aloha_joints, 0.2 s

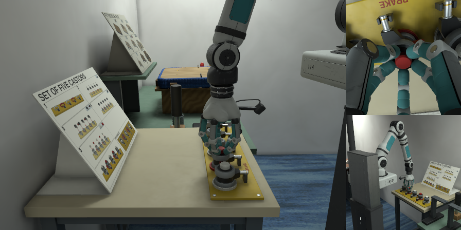R joints 0 33 129 0 18 -14, 447 2 71, 0 0 -100, 97 24 0, 25, tips 0 -21 146, 20 -7 146, 12 16 146, -12 17 146, -19 -6 146. Torso joints 751. Base. Camera 662 682 399, -12 -94 -31, -99 13 -4
[-0.003, 0.568, 2.258, 0.002, 0.311, -0.238, 0.16, 0.000, -0.021, 0.146, 0.020, -0.007, 0.146, 0.012, 0.016, 0.146, -0.012, 0.017, 0.146, -0.019, -0.006, 0.146, 0.751, 0.000, 0.000, 0.000]

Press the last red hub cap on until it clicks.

[-0.003, 0.546, 2.264, 0.002, 0.327, -0.238, 0.17, 0.000, -0.021, 0.146, 0.021, -0.007, 0.146, 0.013, 0.017, 0.147, -0.013, 0.018, 0.146, -0.020, -0.006, 0.146, 0.752, 0.000, 0.000, 0.000]
